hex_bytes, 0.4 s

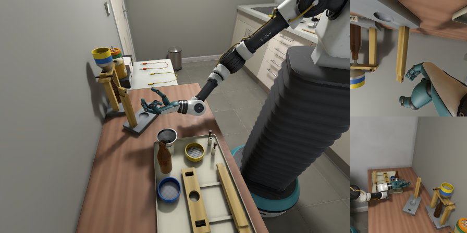R -128 407 565, -70 -66 28, -69 52 -49, 49, tips 15 15 124, 24 79 126, 7 78 126, -10 40 66, -21 39 59. Base. Camera 619, -2 69 72, 100 3 0

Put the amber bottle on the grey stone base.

7657E87BD891AC2A427D0800800800800800800800800800800800800800800800800800800
